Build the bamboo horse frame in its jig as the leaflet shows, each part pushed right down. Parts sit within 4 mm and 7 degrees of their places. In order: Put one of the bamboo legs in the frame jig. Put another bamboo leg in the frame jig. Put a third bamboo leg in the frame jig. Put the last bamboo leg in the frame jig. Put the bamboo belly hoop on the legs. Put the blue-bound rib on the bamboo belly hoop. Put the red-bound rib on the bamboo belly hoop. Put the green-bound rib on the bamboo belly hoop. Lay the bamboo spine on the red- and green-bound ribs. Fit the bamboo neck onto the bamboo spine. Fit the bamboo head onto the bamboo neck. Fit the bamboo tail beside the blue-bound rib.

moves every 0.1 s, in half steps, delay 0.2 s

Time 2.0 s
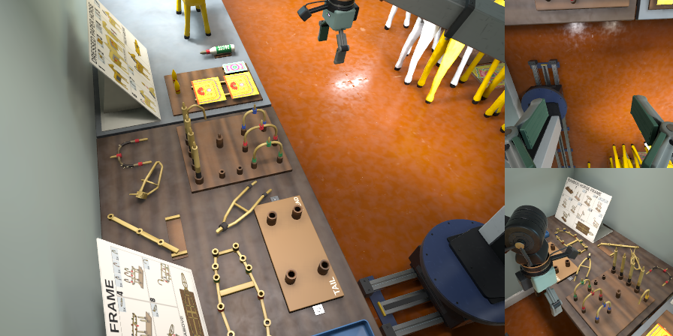C552 R557648468500600500472500596096e579596459

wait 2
R500502500
Re500500500
Re500498500
Re500496500
Re501496502
Re500496500
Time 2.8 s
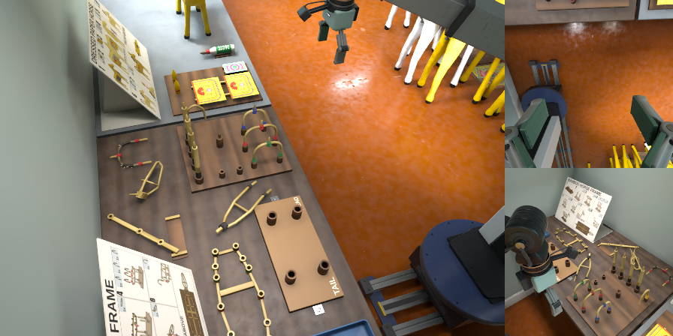C552 R557648468500600500472500596096e579596459

Re502494499
Re502494499
Re500494500
Re500494500
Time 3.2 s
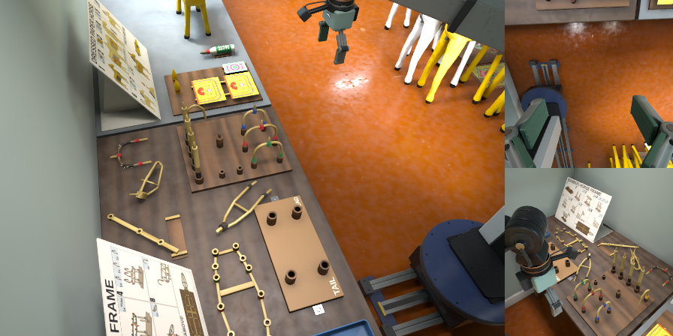C552 R557648468500600500472500596096e579595459

R500500500e500494500
hold
R500498500e503494501
hold
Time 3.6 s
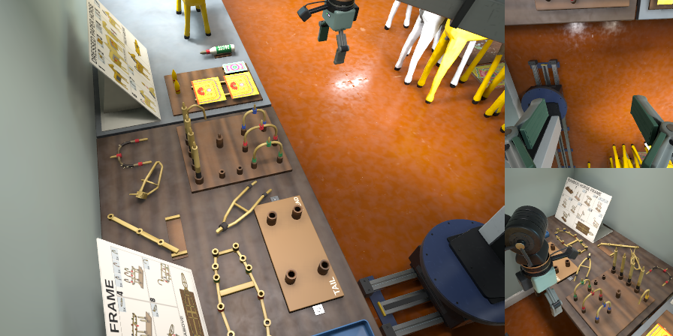C552 R557648468500600500472500596096e580594459

hold
hold
hold
B502500500
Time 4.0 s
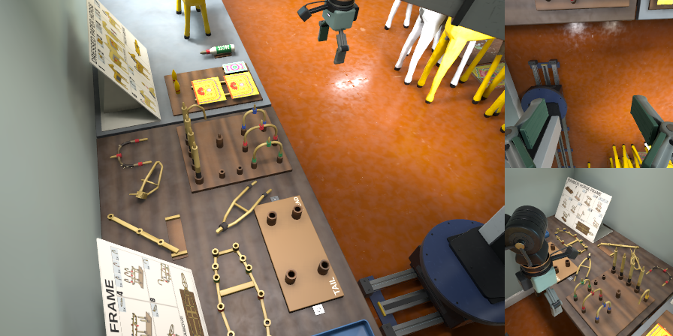C552 R557648468500600500472500596096e580594459

B510500500
B524500500
B539500500
B550500500
B558500500
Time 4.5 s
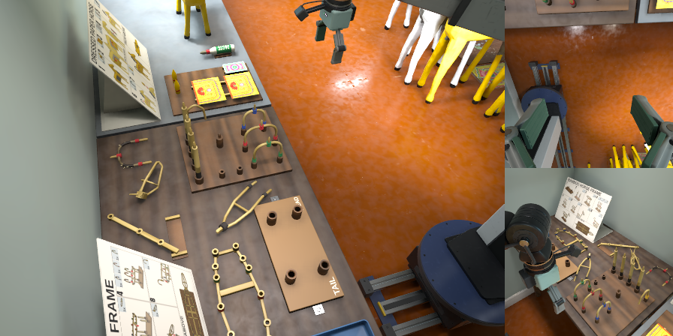C552 R551648467500600500472500596096e571594456

B561500500
B559500500
B553500500
B544500500
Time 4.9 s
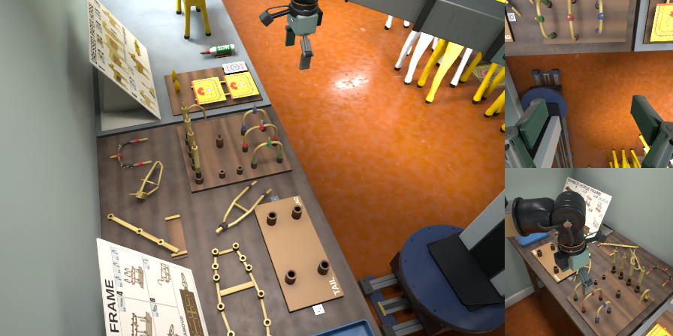C552 R530648461500600500472500596096e553594451

B531500500
B516500500
hold
hold
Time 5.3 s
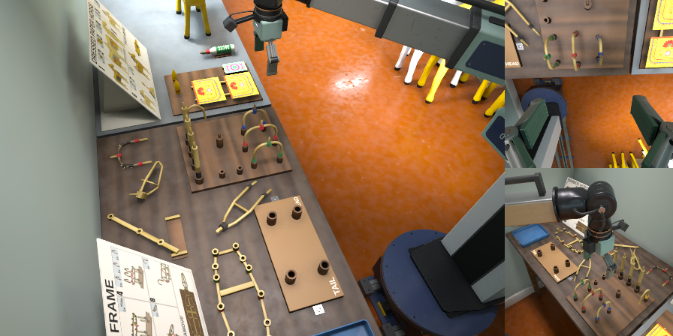C552 R510648455500600500472500596096e533594445

hold
hold
hold
R499500498500500500460
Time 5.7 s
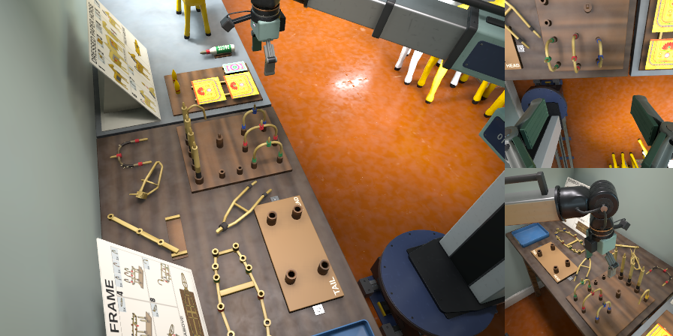C552 R511648455500600500472500596096e534594445

R492504492500500500460
R484508483500500500460
R467516468500500500460
R449524452500500500478
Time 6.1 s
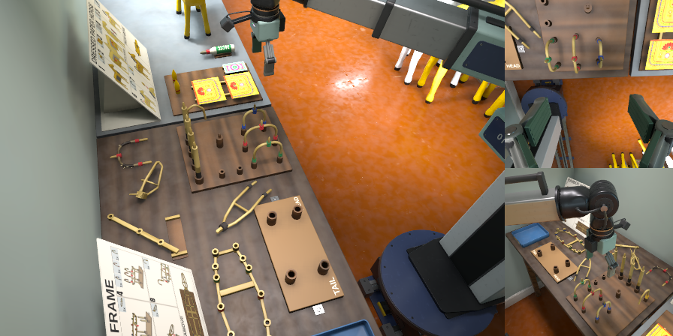C552 R511648455500600500472500596082e533594445

R429530435
R416536420
R409538413
R407540409
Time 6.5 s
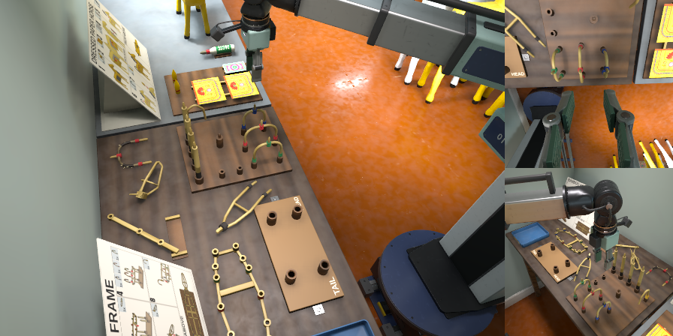C552 R504651448500600500472500596036e527596439

R407542409
R407544409
R409546408
R412546409
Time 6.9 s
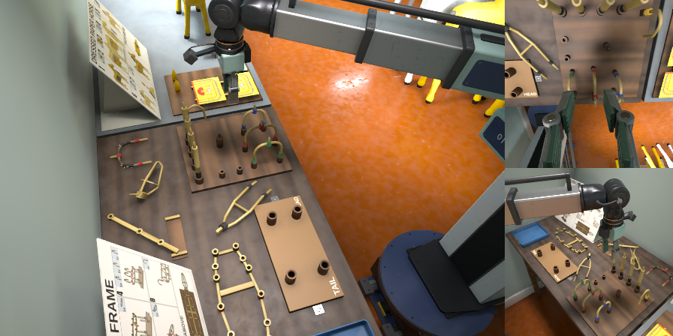C552 R489658434500600500472500596036e513602427

R418546415
R429542426
R449534446
R467528464
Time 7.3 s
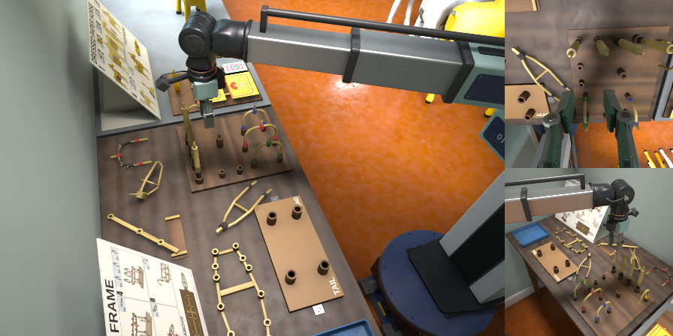C552 R474665419500600500472500596036e499608415

R483518481
hold
hold
hold
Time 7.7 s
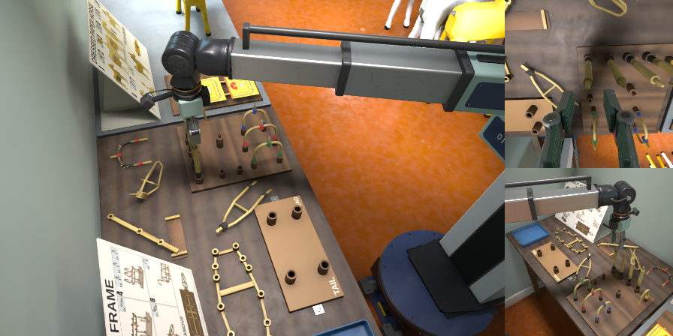C552 R468670412500600500472500596036e492613408

hold
R500512500
R501526502
R499550503
R499568503
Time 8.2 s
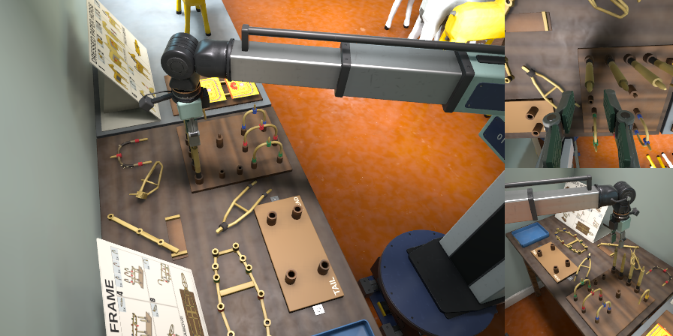C552 R467671411500600500472500596036e492613408

R498578501
R500576500
R500562500
R502546499
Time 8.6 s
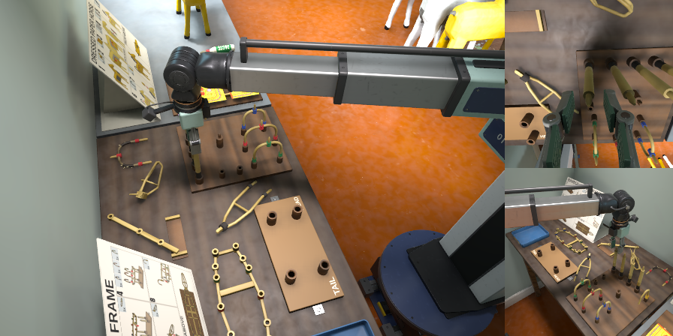C552 R467680411500600500472500596036e492622408

R500526500
hold
hold
R500500500500500500464
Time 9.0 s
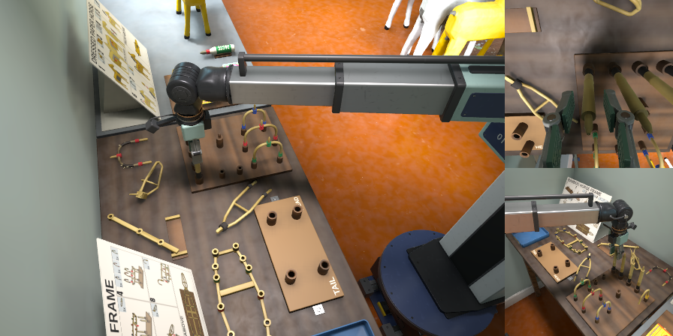C552 R467689411500600500472500596036e492630408

hold
hold
hold
hold
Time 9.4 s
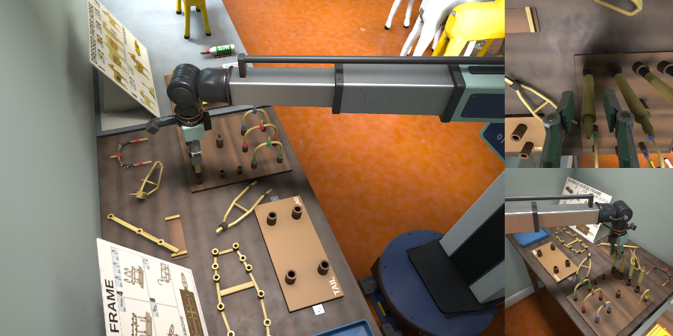C552 R467689411500600500472500596036e492630408

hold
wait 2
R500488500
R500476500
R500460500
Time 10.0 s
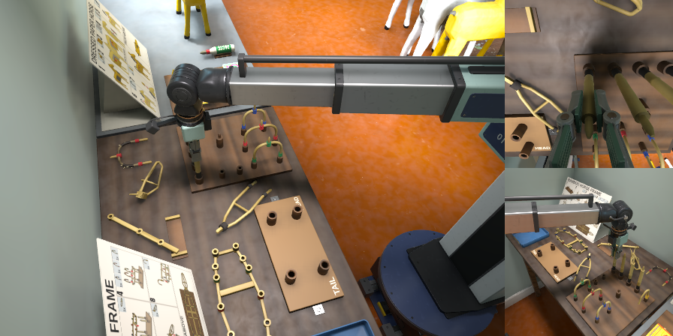C552 R467689411500600500472500596014e492629408

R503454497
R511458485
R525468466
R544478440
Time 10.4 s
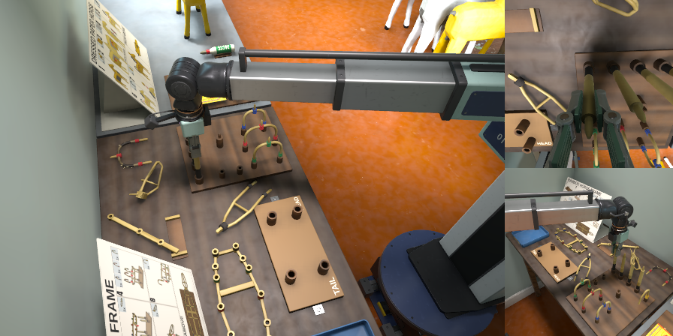C552 R467683411500600500472500596015e492624408

R562486420
R576488403
R584490395
R589490391
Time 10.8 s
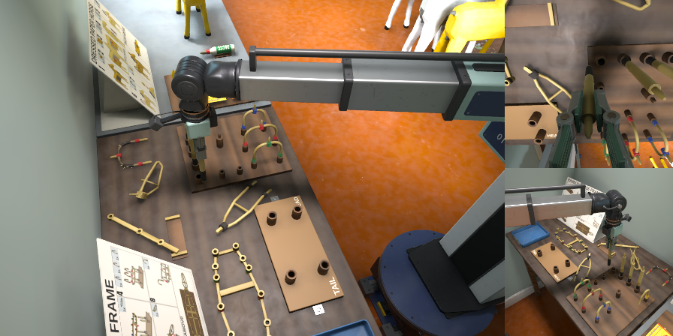C552 R473680404500600500472500596014e498621401

R590492390
R592492389
R593492391
R594492393
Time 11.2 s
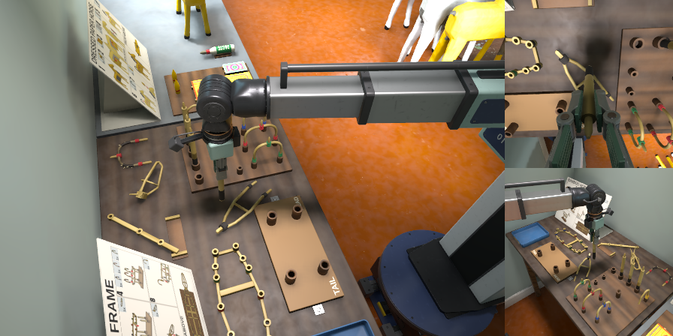C552 R487678386500600500472500596014e512620386

R594492393
R594492393
R593492391
R591494392
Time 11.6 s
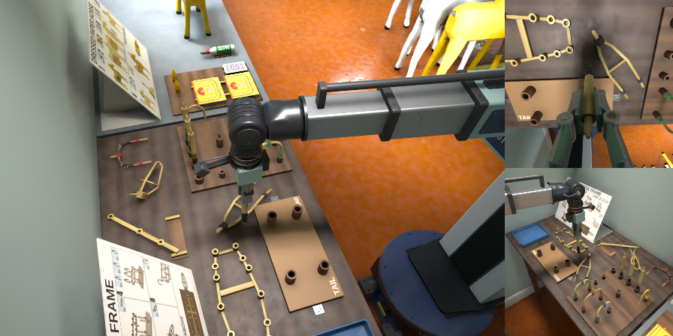C552 R504677367500600500472500596014e531618367

R589496393
R583498398
R572502409
R553506430
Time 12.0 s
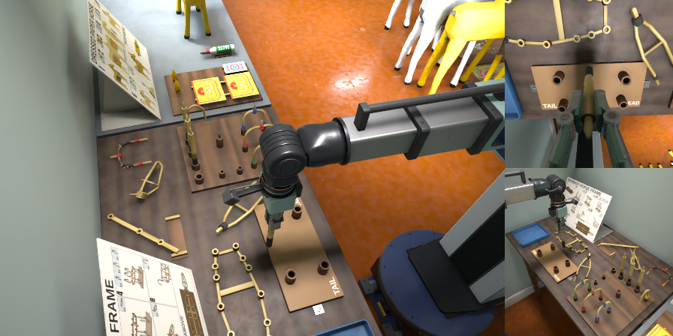C552 R517676351500600500472500596014e542618356

R536510452
R520508474
hold
R503502497
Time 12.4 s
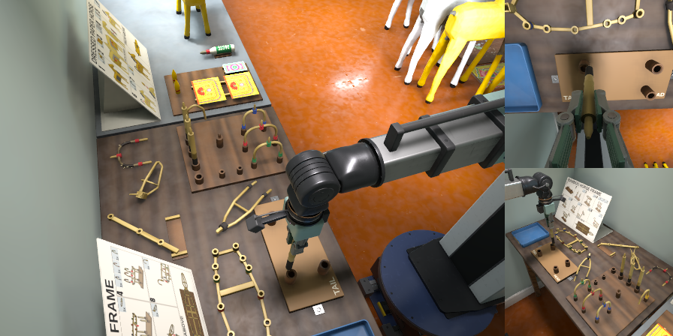C552 R527676339500600500472500596014e551618346

hold
hold
R500508500
R500514500
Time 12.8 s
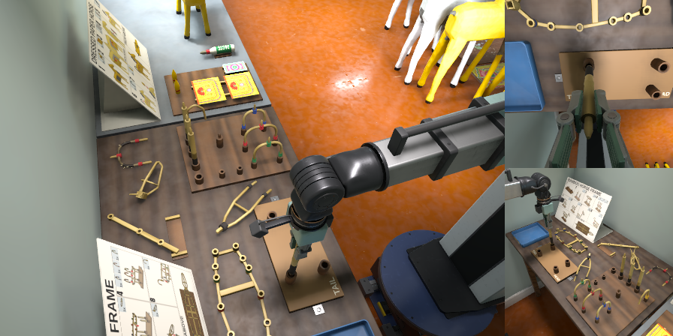C552 R528677337500600500472500596014e552619345

R500520500
R500522500
R502524499
R500528500
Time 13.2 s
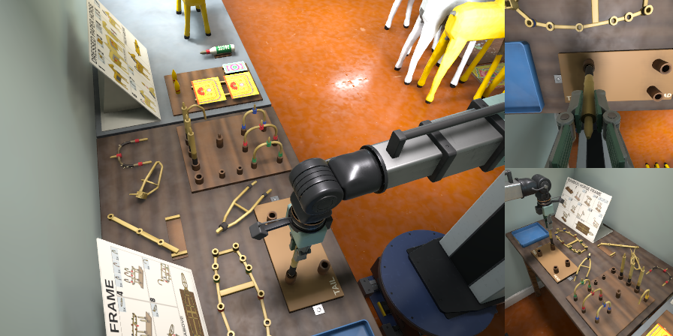C552 R528679337500600500472500596014e552620345

R500534500
R500538500
R500536500
R500530500
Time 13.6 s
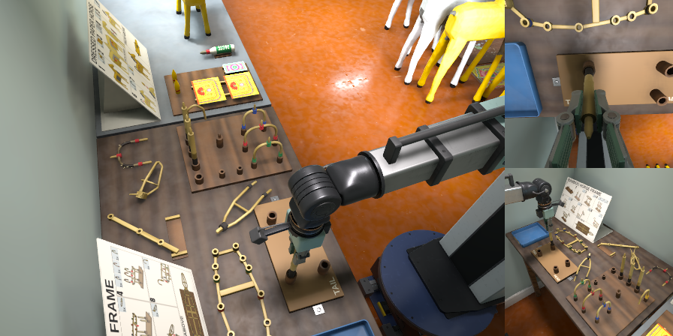C552 R528685337500600500472500596014e552625345

R500522500
R500516500
R500508500
R500506500499500498500
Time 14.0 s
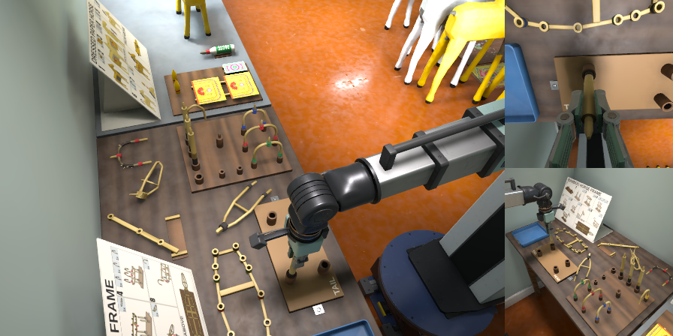C552 R528688337500600500472500596014e552628345

hold
R500504500
hold
hold
R500504500500500500517
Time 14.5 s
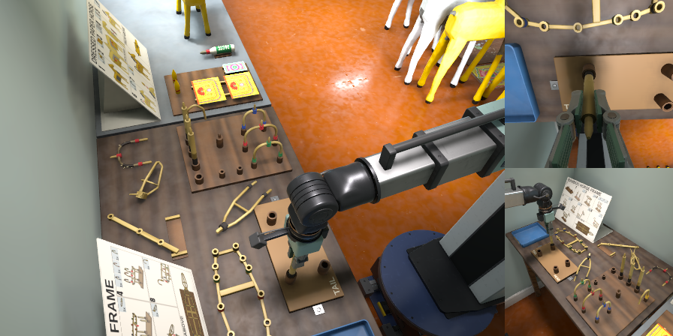C552 R528688337500600500472500596014e552628345

hold
hold
hold
hold
hold
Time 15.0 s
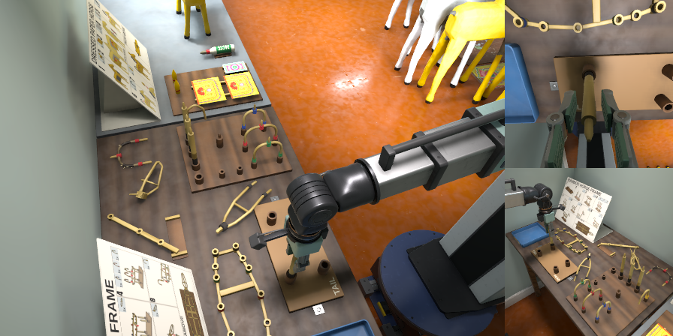C552 R528689337500600500472500596031e552629345

hold
hold
R500488500
R500472500
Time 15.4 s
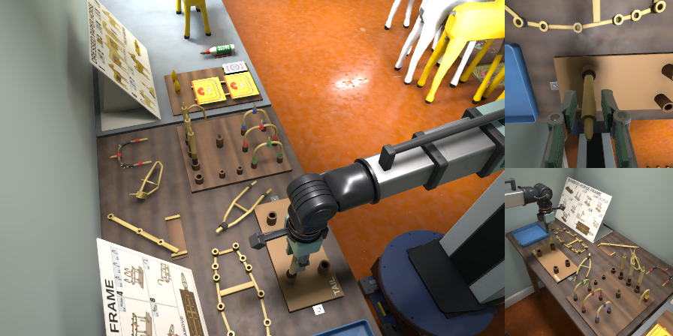C552 R528689337500600500472500596031e552629345

R500450500
R500432500
R500424500
R499424503500500500505
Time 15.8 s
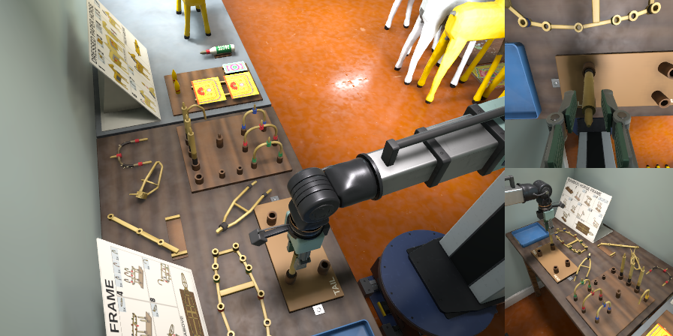C552 R528684337500600500472500596031e552626345

R491436510
R480452524
R460464549
R442472574
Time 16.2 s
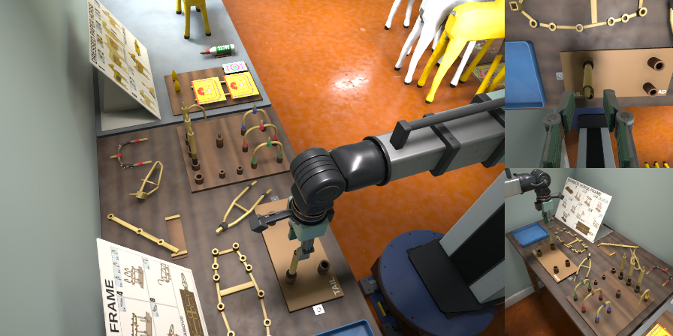C552 R528672338500600500472500596036e552615345

R427474594
R419478606
R413482613
R413486617
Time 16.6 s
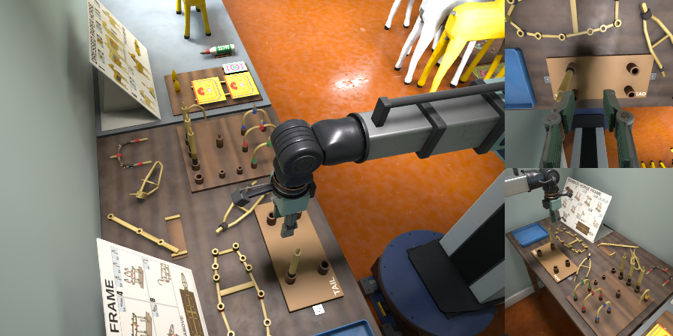C552 R518667350500600499472501596036e544611354

R414490619
R414494619
R414498619
R414502619
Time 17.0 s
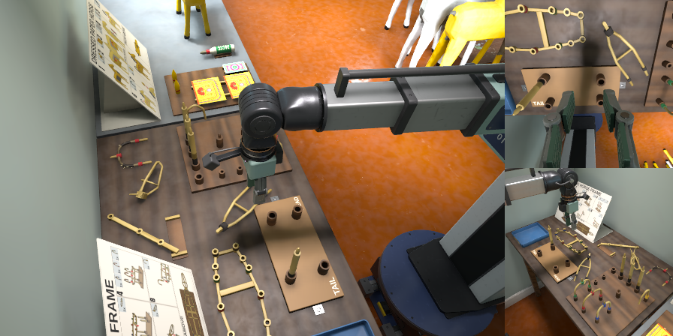C552 R504665368500600499472501596036e531609369

R416504620
R416508620
R416510620
R415514618
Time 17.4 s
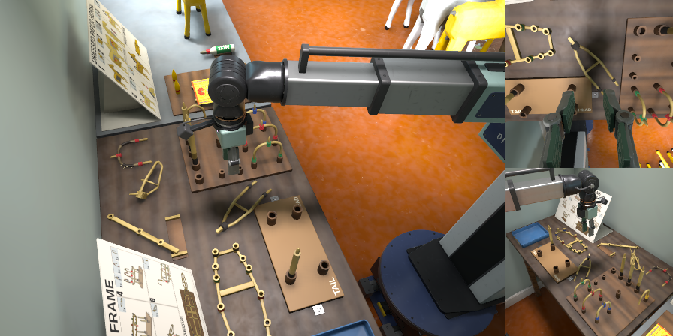C552 R489665390500600499472501596036e513609390

R415516618
R416518616
R422520609
R431522599
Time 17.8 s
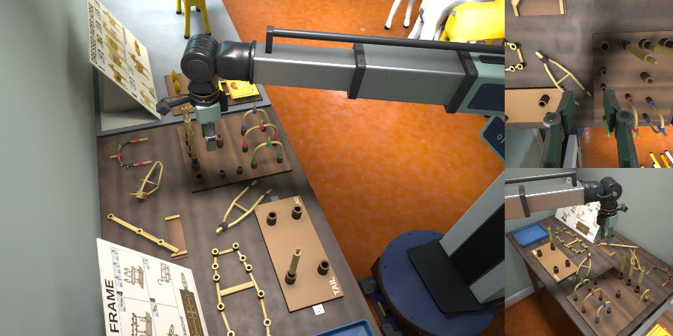C552 R475668409500600499472501596036e499611406

R447522575
R465518550
R480512526
hold
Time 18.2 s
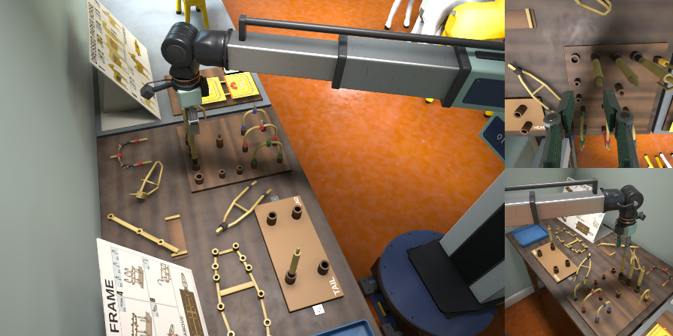C552 R466671422500600499472501596036e491613417

hold
hold
hold
R500512500
R498524501
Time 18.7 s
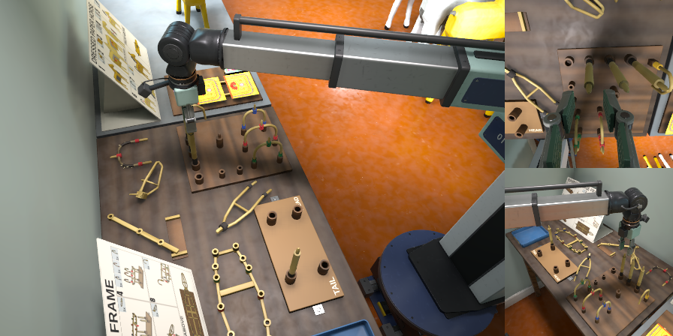C552 R464672424500600500472500596036e488615420

R498546501
R498564501
R498572501
R498570501
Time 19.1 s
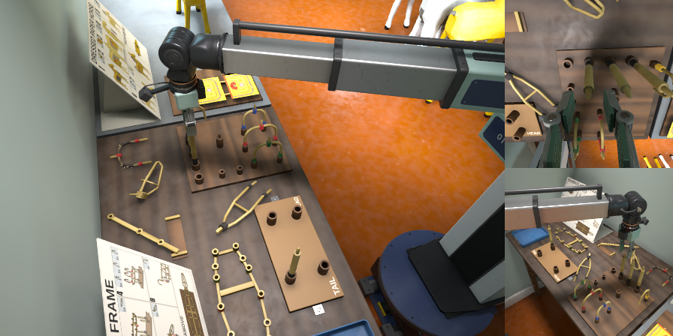C552 R464676424500600500472500596036e488617420

R500556500
R500542500
hold
R500512500
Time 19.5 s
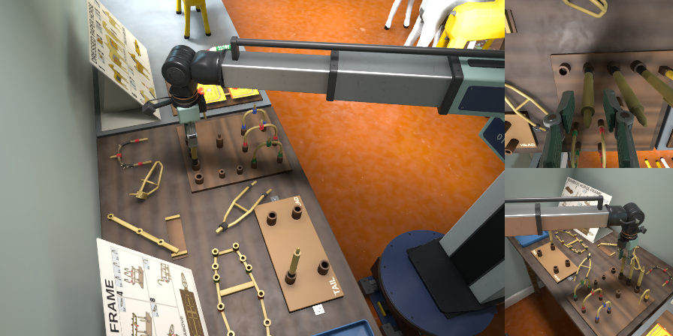C552 R464687424500600500472500596036e488627420

hold
R500502500500502500464
hold
hold
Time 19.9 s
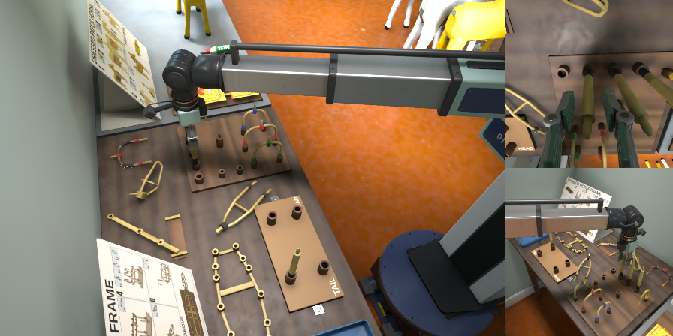C552 R463689424500600500472500596036e488630420

hold
hold
hold
hold
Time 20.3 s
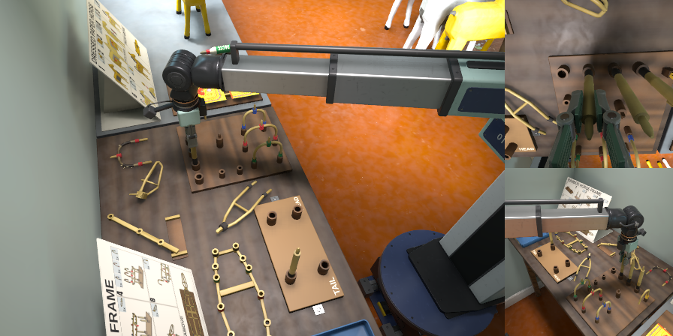C552 R463689424500600500473500596014e488630420

hold
R500488500
R500476500
R502460499
R503452497
R513456486
R528466469
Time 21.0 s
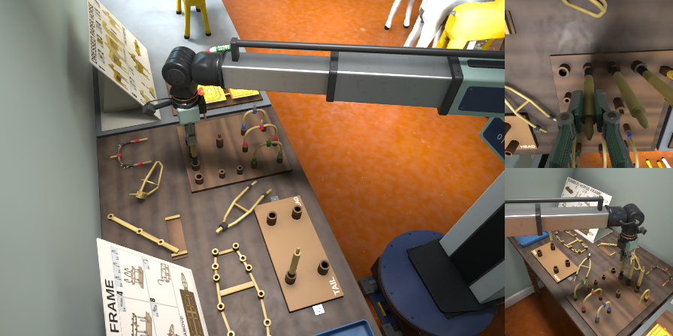C552 R464685424500600500473500596014e488626420

R551476446
R571482427
R585484414
R594484404
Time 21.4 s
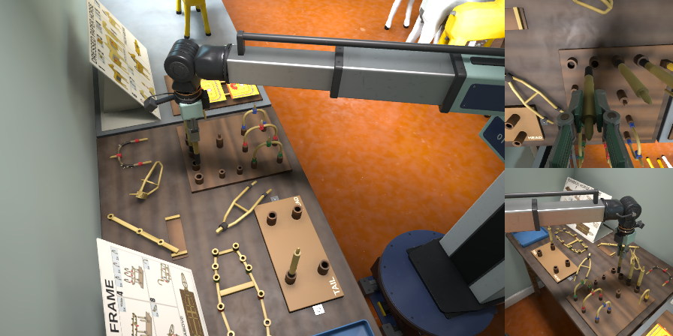C552 R469680419500600500473500596014e495621413

R598486402
R599488400
R599490401
R599492401
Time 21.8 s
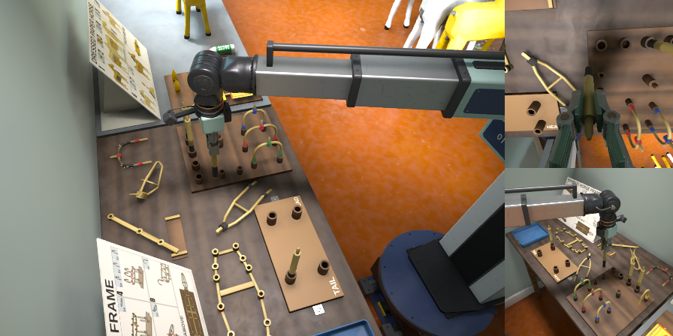C552 R484677404500600500473500596014e511619399

R600492403
R602494403
R602494403
R603496404
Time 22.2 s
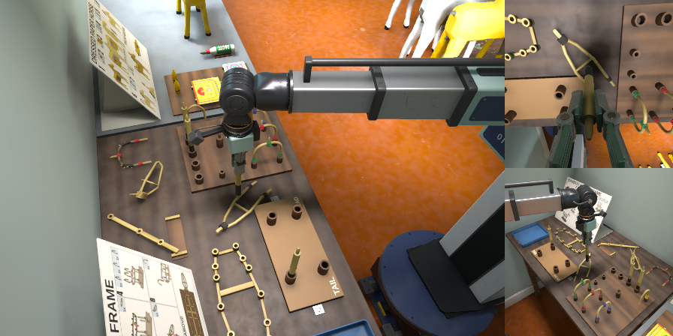C552 R500676388500600500473500596014e527618386

R603498404
R604500406
R606502405500500500500
R606502405
